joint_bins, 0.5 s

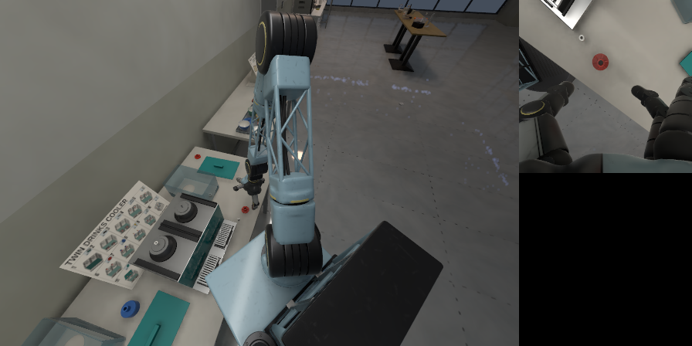R joints 35 37 12 143 -9 -3 0, 446 -125 131, 12 9 -99, 96 -28 9, 102, tips 0 -68 176, 30 125 157, 0 58 178, -30 125 157. Torso joints 587. Base. Camera -1 155 993, 49 -39 -78, -62 -79 0

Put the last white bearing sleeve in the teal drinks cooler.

117 142 146 125 86 148 85 111 128 138 128 128 128 128 128 113 128 128 128 128 128 128 128 128
